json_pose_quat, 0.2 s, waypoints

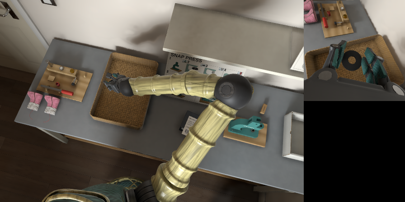R 695 -199 211, 60 29 -75, 43 -90 -1, 53. Base. Camera 109 -216 1370, 33 -12 -94, -31 -95 1
{"arm": {"position": [0.695, -0.199, 0.211], "rotation": [0.081, -0.912, -0.203, -0.347], "gripper": 0.053}, "base": [0.000, 0.000, 0.000]}

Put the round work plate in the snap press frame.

{"arm": {"rotation": [0.083, -0.912, -0.199, -0.348], "gripper": 0.046}, "base": [0.000, 0.000, -0.073]}
